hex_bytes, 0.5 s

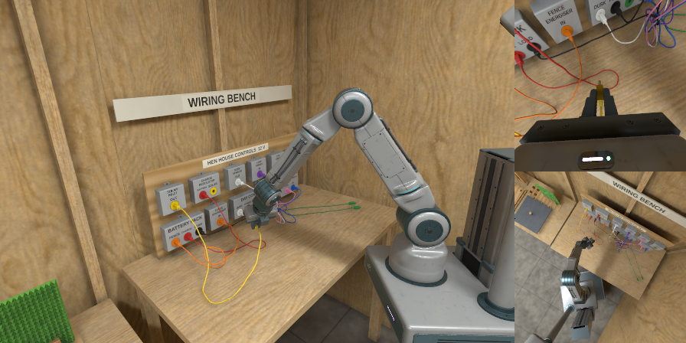R -31 524 962, -21 82 54, 93 0 36, 12. Base. Camera 658, -2 31 95, 100 5 0

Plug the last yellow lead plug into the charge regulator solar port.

D465ED6D49D180F54BFFF800800800
